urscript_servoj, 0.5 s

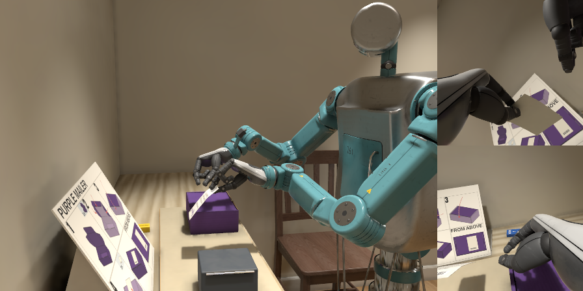R joints 28 43 -26 121 27 -61 89, 541 -186 179, 34 66 -67, 88 -47 0, 0, tips 15 36 124, 16 58 125, 6 44 74. L joints 42 -4 -76 91 -62 -88 73, 519 -63 192, 83 17 -53, -53 -1 -85, 0, tips 15 -40 124, 16 -52 126, 6 -44 68. Torso joints 312. Base. Camera 658 928 456, -15 -98 -15, -99 15 0
servoj([0.4870, 0.7545, -0.4560, 2.1202, 0.4714, -1.0615, 1.5609]) # right
rq_move(255) # right
set_thumb([0.015, 0.036, 0.124]) # right
set_index([0.016, 0.058, 0.125]) # right
set_middle([0.006, 0.044, 0.074]) # right
servoj([0.7286, -0.0783, -1.3187, 1.5877, -1.0740, -1.5335, 1.2704]) # left
rq_move(255) # left
set_thumb([0.015, -0.040, 0.124]) # left
set_index([0.016, -0.052, 0.126]) # left
set_middle([0.006, -0.044, 0.068]) # left
set_torso([0.312])
set_base([0.000, 0.000, 0.0000])

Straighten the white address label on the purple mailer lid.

servoj([0.4874, 0.7536, -0.4567, 2.1218, 0.4698, -1.0634, 1.5617]) # right
servoj([0.7283, -0.0773, -1.3184, 1.5896, -1.0744, -1.5345, 1.2700]) # left
set_thumb([0.016, -0.044, 0.123]) # left
set_index([0.017, -0.048, 0.125]) # left
set_middle([0.007, -0.044, 0.068]) # left
set_base([-0.019, -0.144, -0.0093])
